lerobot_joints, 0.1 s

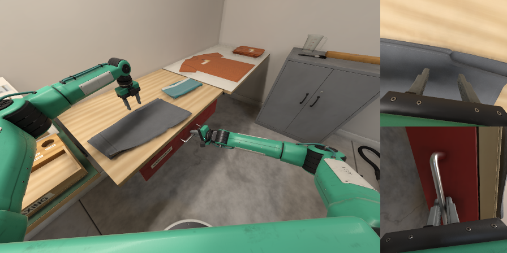R joints 55 40 -84 96 -151 14 -55, 664 -55 60, 58 69 -43, 27 33 90, 12. L joints 89 33 -86 64 87 -93 -97, 749 277 228, 0 0 -100, 79 -62 0, 60. Torso joints 517. Base. Camera 138 -4 659, 70 -4 -72, -6 -100 0
{"right_j1.pos": 55.2, "right_j2.pos": 40.1, "right_j3.pos": -83.9, "right_j4.pos": 95.9, "right_j5.pos": -150.7, "right_j6.pos": 13.9, "right_j7.pos": -55.3, "right_grip.pos": 11, "left_j1.pos": 89.1, "left_j2.pos": 33.0, "left_j3.pos": -85.8, "left_j4.pos": 64.3, "left_j5.pos": 87.3, "left_j6.pos": -92.5, "left_j7.pos": -97.0, "left_grip.pos": 54, "t1.pos": 516.7, "forward.pos": 0.0, "left.pos": 0.0, "turn_left.pos": 0.0}

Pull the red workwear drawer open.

{"right_j1.pos": 51.5, "right_j2.pos": 43.2, "right_j3.pos": -80.4, "right_j4.pos": 98.9, "right_j5.pos": -147.2, "right_j6.pos": 14.4, "right_j7.pos": -61.3, "right_grip.pos": 0, "left_j1.pos": 89.1, "left_j2.pos": 33.1, "left_j3.pos": -85.8, "left_j4.pos": 64.6, "left_j5.pos": 87.3, "left_j6.pos": -92.5, "left_j7.pos": -96.9, "left_grip.pos": 54, "t1.pos": 517.3, "forward.pos": -0.2, "left.pos": -0.1, "turn_left.pos": 0.0}
